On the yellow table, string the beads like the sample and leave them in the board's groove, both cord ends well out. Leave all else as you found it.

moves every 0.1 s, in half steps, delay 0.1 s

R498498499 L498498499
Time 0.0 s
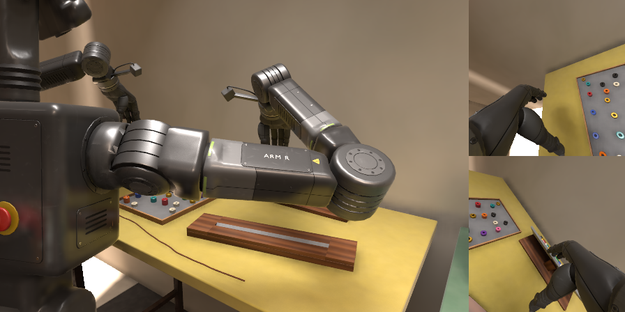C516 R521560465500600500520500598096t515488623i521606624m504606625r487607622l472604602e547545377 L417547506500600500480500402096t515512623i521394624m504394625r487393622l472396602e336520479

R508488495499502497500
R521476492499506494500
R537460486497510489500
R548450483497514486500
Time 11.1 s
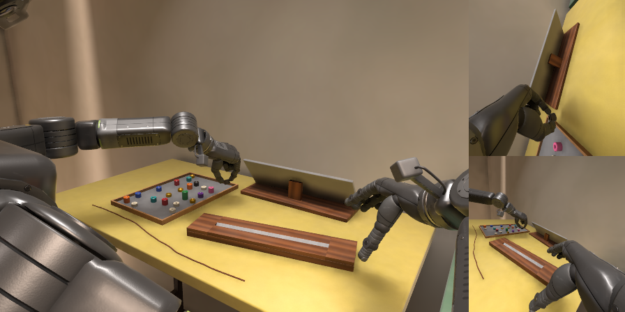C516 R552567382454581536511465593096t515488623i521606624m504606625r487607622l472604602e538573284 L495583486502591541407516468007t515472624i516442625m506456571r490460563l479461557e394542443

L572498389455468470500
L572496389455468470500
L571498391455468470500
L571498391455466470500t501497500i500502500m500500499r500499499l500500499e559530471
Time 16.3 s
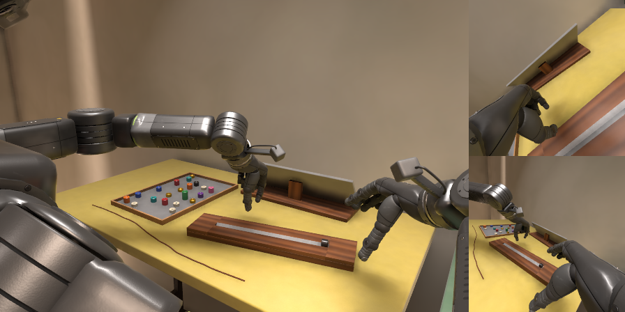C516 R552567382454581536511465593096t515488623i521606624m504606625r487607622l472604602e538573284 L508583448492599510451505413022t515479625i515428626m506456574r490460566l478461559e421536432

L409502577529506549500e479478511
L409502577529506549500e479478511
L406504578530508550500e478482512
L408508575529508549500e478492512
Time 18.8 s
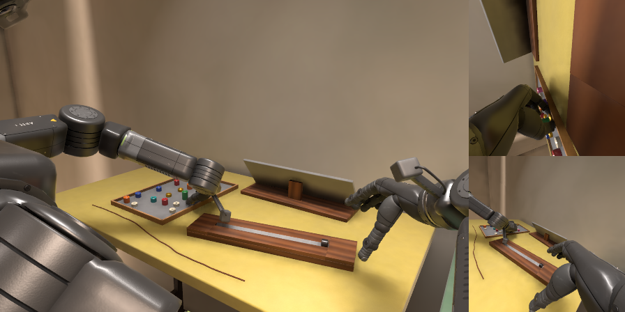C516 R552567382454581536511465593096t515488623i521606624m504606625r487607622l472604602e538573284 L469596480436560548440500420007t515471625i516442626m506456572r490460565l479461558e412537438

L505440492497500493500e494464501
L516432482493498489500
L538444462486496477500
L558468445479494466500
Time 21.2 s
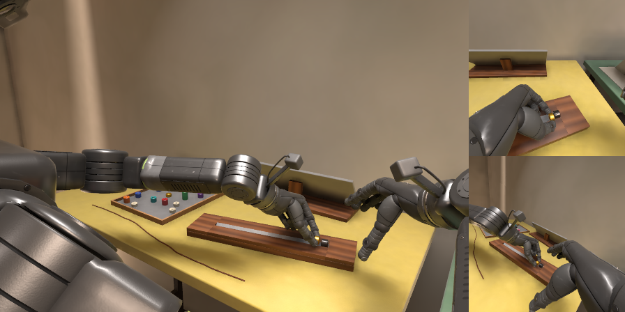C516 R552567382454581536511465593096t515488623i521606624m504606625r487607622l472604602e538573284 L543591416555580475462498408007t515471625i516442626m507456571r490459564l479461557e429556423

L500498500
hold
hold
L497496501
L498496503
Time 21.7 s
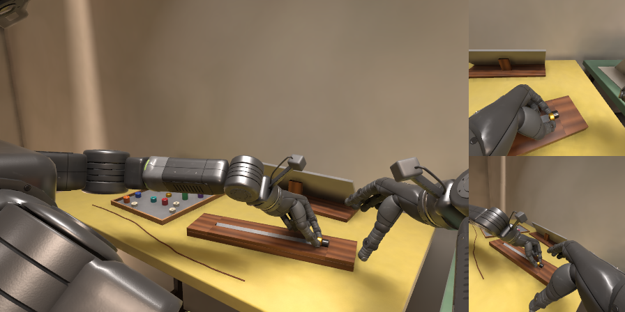C516 R552567382454581536511465593096t515488623i521606624m504606625r487607622l472604602e538573284 L544591416555580475462498408007t515471625i516442626m507456571r490459564l479461557e430556423

hold
L499498502
hold
hold
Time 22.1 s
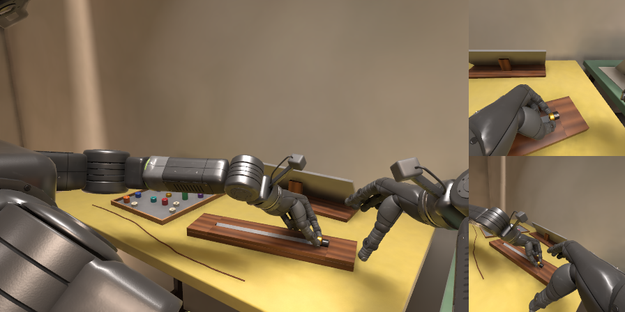C516 R552567382454581536511465593096t515488623i521606624m504606625r487607622l472604602e538573284 L544591416555580475462498408007t515471625i516442626m507456571r490459564l479461557e430556423

hold
L498496499501500503500t500498500i500501500e506488499
L498496499503500507500t501500500i500501500e511480497
Lt500501500i500499500e509482496
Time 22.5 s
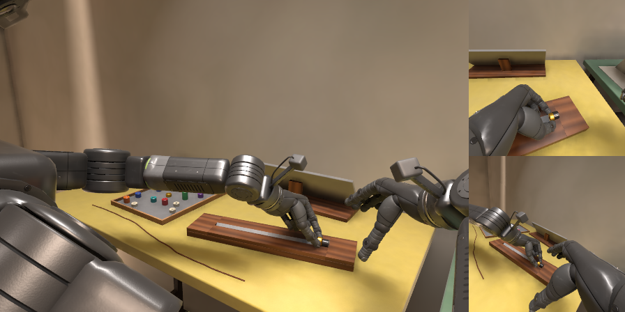C516 R552567382454581536511465593096t515488623i521606624m504606625r487607622l472604602e538573284 L544591416554581476461498408007t515471625i516441626m507456571r490459564l479461557e430555423

Lt500502500i500499500
Lt500502500i500497500
L496496500t500503500i500497500
L497488501t500507499i499489499m500500501r500500501l500500501
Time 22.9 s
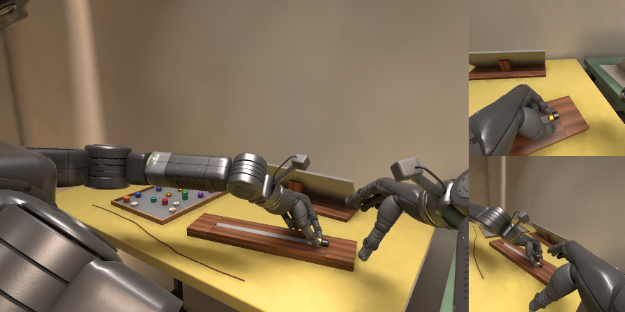C516 R552567382454581536511465593096t515488623i521606624m504606625r487607622l472604602e538573284 L544591416552582476462498408011t515474625i516440626m507456571r490459564l479461557e431553422

L496476502t500507499i499488499m500500502r500500502
L487462506502500504500t500503500m500500502l500500502
L472456515505502510500m500500502
L449464532512502522500t500499500i500499500
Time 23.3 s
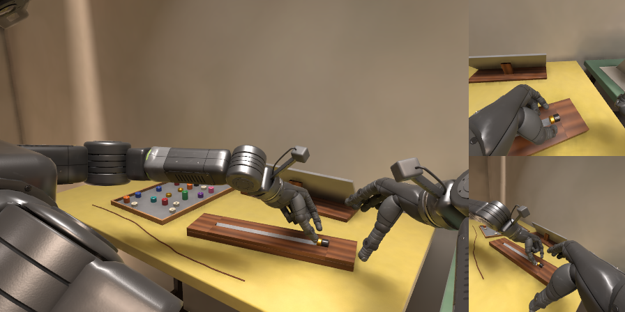C516 R552567382454581536511465593096t515488623i521606624m504606625r487607622l472604602e538573284 L542586417551583477462498408023t515480624i515428625m507456573r490459565l479461559e431551423

L425478548518504532500m500500501r500501501e474456531
L405488561522504540500e464454534
L393492569525504546500e460454534
L389494572526506549500e460458529
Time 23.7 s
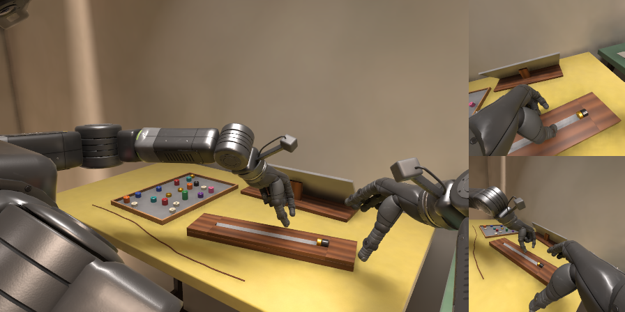C516 R552567382454581536511465593096t515488623i521606624m504606625r487607622l472604602e538573284 L527583427530594487460501408022t515479624i515427625m507456574r490460566l479461560e425543429

L386498572525506551500e460460527
L388498574526506549500e462464523
L386500572526506549500e463466522
L387500571526506549500e465468518
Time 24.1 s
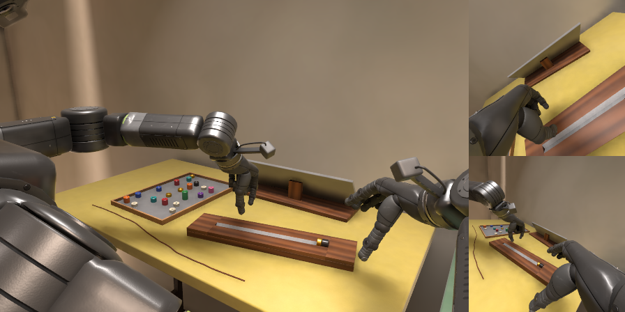C516 R552567382454581536511465593096t515488623i521606624m504606625r487607622l472604602e538573284 L503583442497600504455503411022t515479624i515427625m507456574r490460566l479461560e416535435

L387500571527504550500e464462515
L389500572527504550500e466466512
L386502572525504551500e464474513
L386504572526504549500e459480512
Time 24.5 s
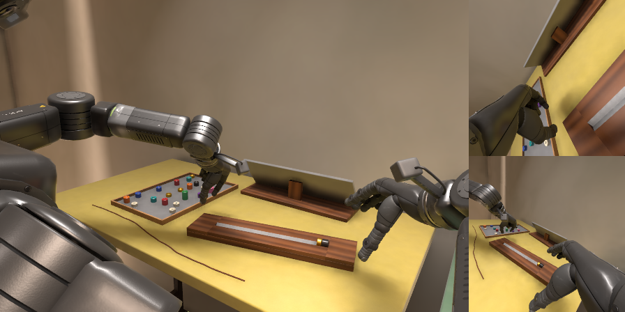C516 R552567382454581536511465593096t515488623i521606624m504606625r487607622l472604602e538573284 L480583458464591523452503413022t515479624i515427625m507456574r490460566l479461560e408528439

L387510571526506549500
L396520564523506545500
L411528555520504539500
L434532541515502528500
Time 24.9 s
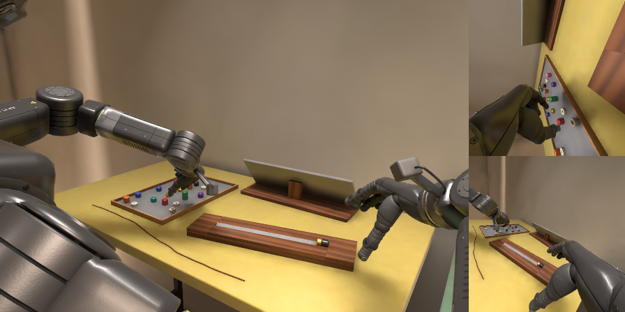C516 R552567382454581536511465593096t515488623i521606624m504606625r487607622l472604602e538573284 L458585472439570538448501415022t515479624i515427625m507456574r490460566l479461560e400526442

L458532526510502518500
L479522511e502506501
L491512504
hold
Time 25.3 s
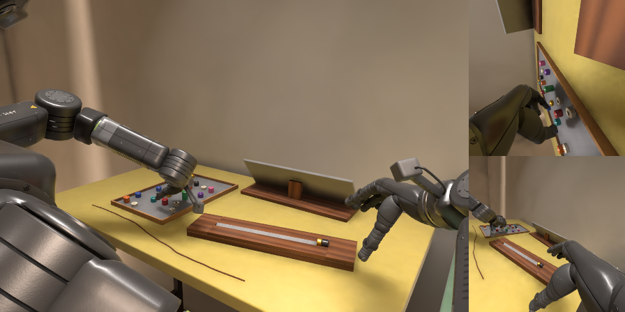C516 R552567382454581536511465593096t515488623i521606624m504606625r487607622l472604602e538573284 L450590477432560542447500415022t515479624i515427625m507456574r490460566l479461560e397528443

L498500499
hold
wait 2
L498512499t500497500i500501500
L497524498t500495500i500504500
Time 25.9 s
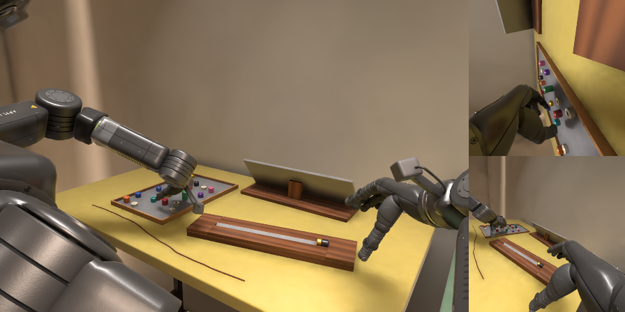C516 R552567382454581536511465593096t515488623i521606624m504606625r487607622l472604602e538573284 L450591477433561542447500415022t515479624i515427625m507456574r490460566l479461560e397528443

L497528498
L497518501t500496500i500504500
Lt500496500i500504500
L498502499t500496500i500504500
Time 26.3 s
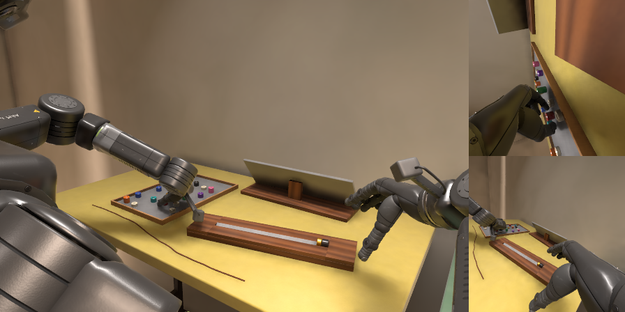C516 R552567382454581536511465593096t515488623i521606624m504606625r487607622l472604602e538573284 L450596477432560542447500415014t515473624i515432625m507456574r490460566l479461560e398531443

Lt500496500i500504500
Lt500496500i500504500
Lt500496500i500504500
L497496501t499496500i500504500
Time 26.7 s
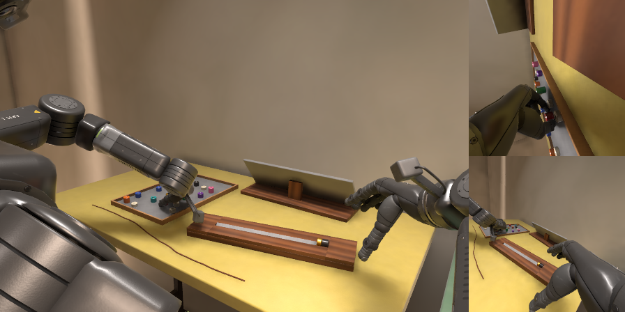C516 R552567382454581536511465593096t515488623i521606624m504606625r487607622l472604602e538573284 L450596476433561542447500415007t515468624i515436625m507456574r490460566l479461560e398531443

L497480501t500498500i500502500
L498462499t500498499i500502499m500500499r500500499l500500499
L510442492499498494500m500500498r500499498l500500498
L523436482493498489500t501496499i501504499r500500497e500466496
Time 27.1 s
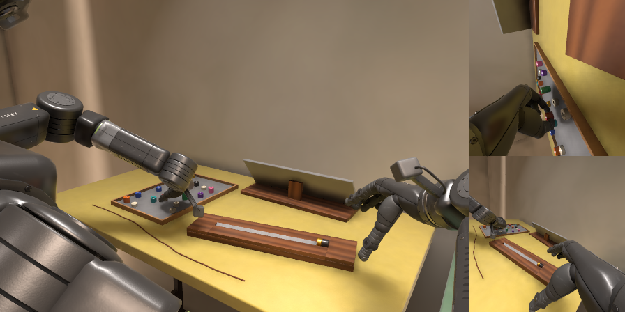C516 R552567382454581536511465593096t515488623i521606624m504606625r487607622l472604602e538573284 L450592476433561542447500415005t515467624i515438625m507456573r490460566l478461559e398530443

L547446466487498475500m500500498r500500498l501500498e511474493
L571466450482496465500e524490492
L594484436477494455500e534508491
L607490428471494449500e537516490
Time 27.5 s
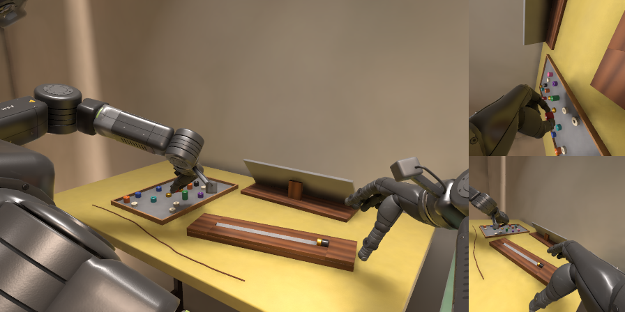C516 R552567382454581536511465593096t515488623i521606624m504606625r487607622l472604602e538573284 L462583469444576534449502414005t516467624i516438625m507456571r490460563l479461557e399525442

L612490424471496444500e537518490
L610492423471494444500e535522489
L610496423471494444500e535530489
L610494423470494443500m500500499r500499499e534532488
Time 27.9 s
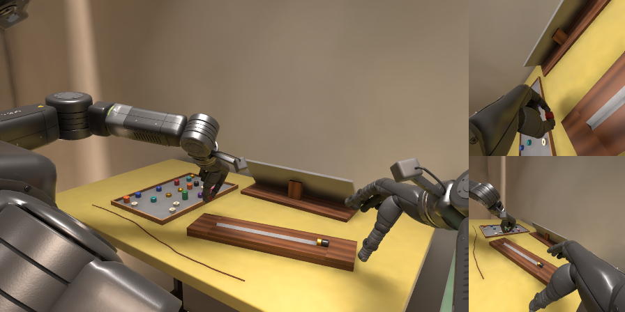C516 R552567382454581536511465593096t515488623i521606624m504606625r487607622l472604602e538573284 L486583453476596516453503412005t516467624i516438625m507456571r490460563l479461557e407528440

L609498424470494443500e535538486
L609498424470494443500e537540483
L610500423471494444500e539548480
L610504423471494444500e539554475
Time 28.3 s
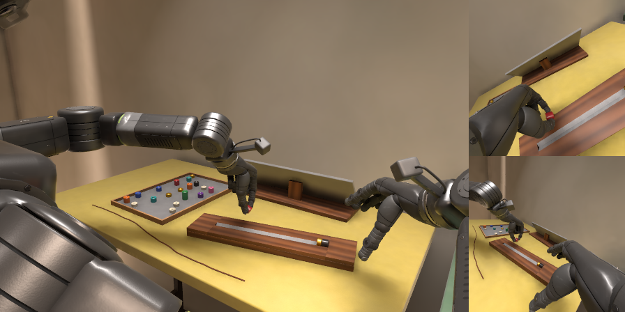C516 R552567382454581536511465593096t515488623i521606624m504606625r487607622l472604602e538573284 L510583437514599495458501409005t516467624i516438625m507456570r490459563l479461557e414535437

L608516426473496445500e541560472
L600526431475496449500e540564466
L580534444481496459500e536560466
L559530459486496473500
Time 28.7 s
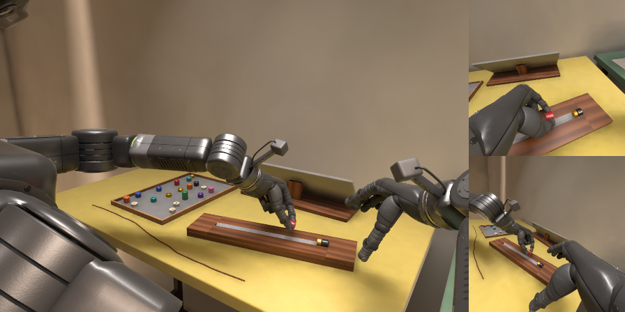C516 R552567382454581536511465593096t515488623i521606624m504606625r487607622l472604602e538573284 L532586422547586479461498408005t516467624i516438625m507456570r490459563l479461557e422546431

L531522477493498484500
L513512491
L506506499
L507504497
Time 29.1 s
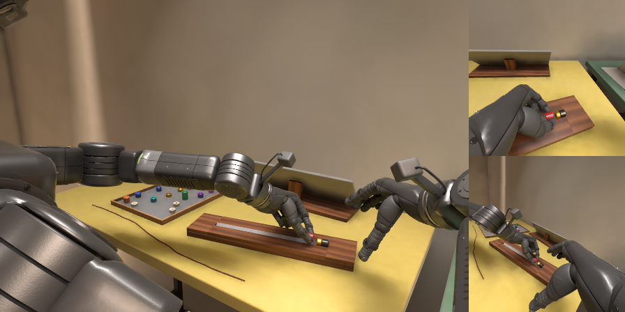C516 R552567382454581536511465593096t515488623i521606624m504606625r487607622l472604602e538573284 L539590418555580475462498408005t516467624i516438625m507456570r490459563l479461557e426553427

L506502494
L505500496
L501498498
hold
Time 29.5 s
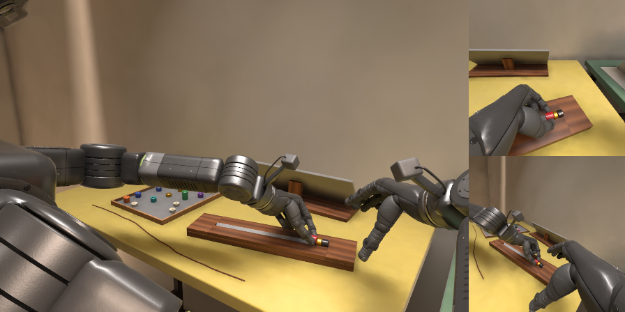C516 R552567382454581536511465593096t515488623i521606624m504606625r487607622l472604602e538573284 L541591417555580476462498408005t516467624i516438625m507456570r490459563l479461557e427553425

hold
hold
L497496501502500504500t501497500i500502500
L498496499503500507500t500499500i500501500
Lt500501500i500499500
